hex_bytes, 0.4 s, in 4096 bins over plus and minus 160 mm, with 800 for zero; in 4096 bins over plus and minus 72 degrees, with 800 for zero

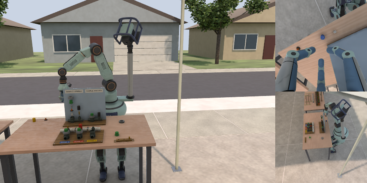R -652 500 1819, 0 100 0, 62 0 -79, 36, tips 0 -26 146, 22 13 146, -23 13 147. Base. Camera 685, 0 23 97, 100 1 0

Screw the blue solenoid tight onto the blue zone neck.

8D9845C718017FC7C6BF1800800800800800800800800800800800800
